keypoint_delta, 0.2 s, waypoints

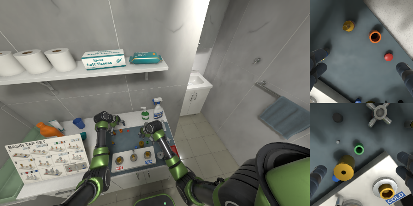R -64 783 399, 1 100 0, 91 -1 -41, 105, tips 0 -62 146, 12 60 147, -12 60 147. L -310 770 484, -1 100 -1, 62 1 78, 105, tips 0 62 146, 12 -59 147, -12 -60 147. Base. Camera 1792, 0 69 73, 100 0 0

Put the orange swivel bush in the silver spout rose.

R496536515537502485471498511t500518499i500480499m500480499 L493544542456501482540499510t500482500i500519500m500519500 B500500500
